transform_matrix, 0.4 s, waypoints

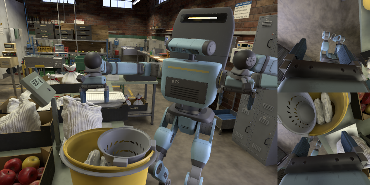R 768 -211 424, 17 20 -96, 46 -88 -10, 94. L 520 320 461, 0 0 -100, 9 -100 0, 94. Camera 1298 335 705, -81 -49 -31, -53 85 4
right matrix: 0.869 0.464 0.173 0.768 0.430 -0.880 0.199 -0.211 0.245 -0.099 -0.965 0.424; gripper: 0.094
left matrix: 0.996 0.088 0.002 0.520 0.088 -0.996 -0.001 0.320 0.002 0.002 -1.000 0.461; gripper: 0.094

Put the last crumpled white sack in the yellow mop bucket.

right matrix: 0.870 0.464 0.165 0.706 0.431 -0.879 0.202 -0.217 0.239 -0.104 -0.965 0.444
left matrix: 0.996 0.085 0.002 0.520 0.085 -0.996 0.000 0.320 0.002 0.000 -1.000 0.461
